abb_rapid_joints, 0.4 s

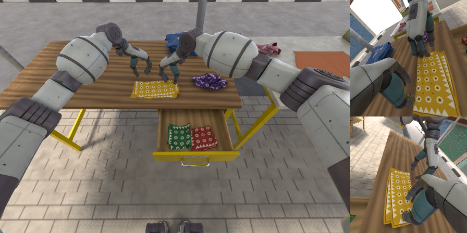R joints 94 27 -76 82 78 -60 -11, 800 28 883, -5 -7 -100, 46 88 -9, 36, tips 22 30 153, 30 86 155, 6 86 155. L joints 81 32 -46 72 72 -74 -33, 868 196 881, -5 7 -100, -54 84 8, 36, tips 21 -30 154, 30 -86 155, 6 -87 155. Torso joints 460. Base. Head 0 56. Camera 198 0 1407, 56 0 -83, 0 -100 0
T_ROB_R: MoveAbsJ [94.2,27.1,-76.0,82.3,77.8,-60.1,-11.5], vmax, fine, tool0;
T_ROB_R: g_MoveTo 35.6;
T_ROB_R: Set_thumb [21.5,30.0,153.4];
T_ROB_R: Set_index [29.7,85.8,154.8];
T_ROB_R: Set_middle [5.6,86.3,154.7];
T_ROB_L: MoveAbsJ [80.5,32.4,-45.7,72.2,72.3,-74.0,-33.3], vmax, fine, tool0;
T_ROB_L: g_MoveTo 36.4;
T_ROB_L: Set_thumb [20.8,-29.6,153.8];
T_ROB_L: Set_index [30.1,-86.3,154.9];
T_ROB_L: Set_middle [6.0,-86.7,154.9];
Set_torso [460.5];
Set_base [0.0,0.0,0.0];
Set_head [0.0,55.9];

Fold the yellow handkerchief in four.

T_ROB_R: MoveAbsJ [92.7,26.2,-74.8,81.2,86.7,-60.6,-29.0], vmax, fine, tool0;
T_ROB_R: g_MoveTo 35.8;
T_ROB_R: Set_thumb [21.8,30.6,153.4];
T_ROB_R: Set_index [29.7,85.4,154.8];
T_ROB_R: Set_middle [5.7,86.4,154.7];
T_ROB_L: MoveAbsJ [80.5,30.4,-44.8,68.9,79.0,-76.3,-48.4], vmax, fine, tool0;
T_ROB_L: Set_thumb [21.0,-29.4,153.8];
T_ROB_L: Set_index [30.1,-86.4,154.8];
T_ROB_L: Set_middle [6.0,-86.8,154.9];
Set_base [-0.1,0.0,0.0];
